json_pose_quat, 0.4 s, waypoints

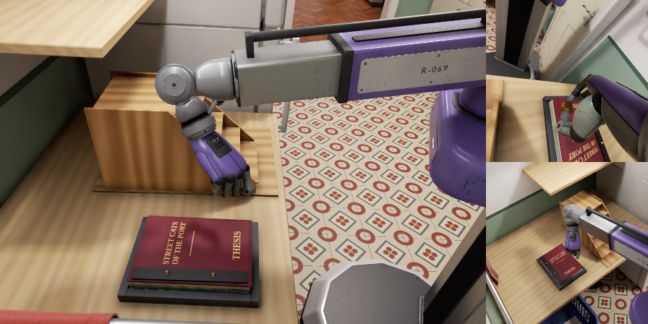R 492 319 104, 0 -1 -100, -96 28 0, 3, tips 17 30 104, 18 65 104, 7 33 70, -8 29 64, -17 31 57. Base. Camera 288 774 576, 29 -73 -62, -92 -40 4
{"arm": {"position": [0.492, 0.319, 0.104], "rotation": [0.005, 0.599, -0.801, 0.004], "gripper": 0.003, "thumb": [0.017, 0.030, 0.104], "index": [0.018, 0.065, 0.104], "middle": [0.007, 0.033, 0.070], "ring": [-0.008, 0.029, 0.064], "little": [-0.017, 0.031, 0.057]}, "base": [0.000, 0.000, 0.000]}

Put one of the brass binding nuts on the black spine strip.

{"arm": {"position": [0.520, 0.458, 0.093], "rotation": [0.000, 0.676, -0.737, -0.002], "gripper": 0.000, "thumb": [0.018, 0.035, 0.102], "index": [0.019, 0.059, 0.102], "middle": [0.007, 0.033, 0.071], "ring": [-0.008, 0.029, 0.063], "little": [-0.016, 0.031, 0.057]}}
